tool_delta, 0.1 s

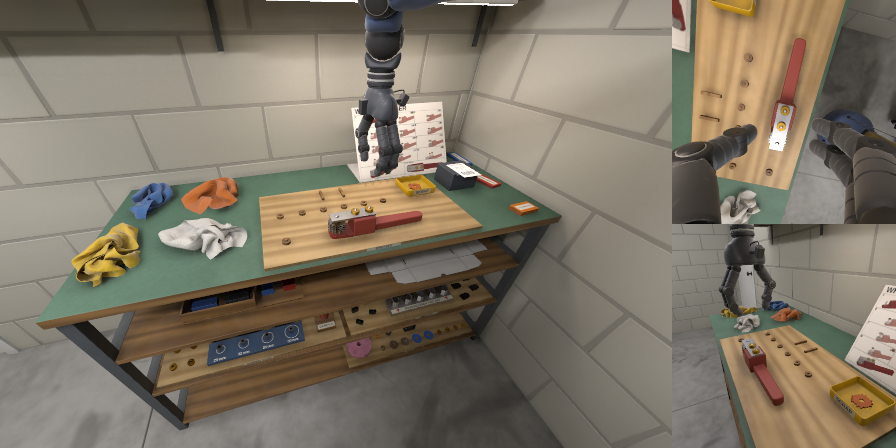R 99 274 642, 0 100 1, 42 1 -91, 70, tips 0 -47 177, 15 45 178, -15 46 178. Camera 512, 0 60 80, 100 0 0

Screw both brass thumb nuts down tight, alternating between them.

R500500495500500500501t500500500i500500500m500500500
